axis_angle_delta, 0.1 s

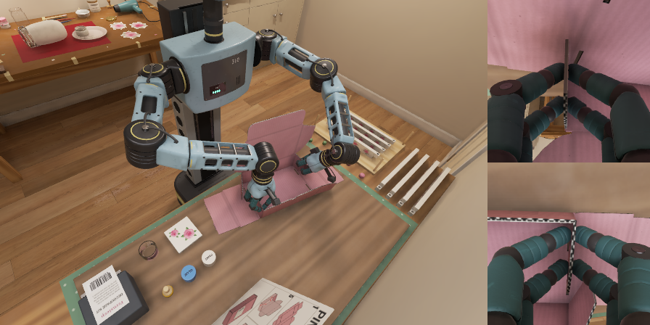R 494 -146 69, 9 -2 -100, -21 -98 0, 0, tips 18 -5 128, 19 11 129, -19 9 129, -19 -7 129. L 468 112 54, -55 2 -83, -2 -100 -1, 0, tips 18 4 130, 19 -8 131, -19 -8 130, -19 4 129. Base. Camera 741 -486 782, -45 45 -77, 65 76 6

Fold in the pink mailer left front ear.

right position: 0.8 1.9 -0.1; rotation: 0.08 0.22 -0.97 24.7; thumb: 0.0 -0.3 0.1; index: 0.0 -0.4 -0.1; middle: 0.0 -0.2 -0.1; ring: 0.0 0.3 -0.2
left position: 0.0 0.0 -0.4; rotation: 0.04 -0.90 0.44 0.7; thumb: 0.1 -2.6 -1.8; index: 0.0 3.9 -3.2; middle: 0.0 3.9 -3.0; ring: 0.0 -3.5 -3.0
base: 0.0 0.0 0.0
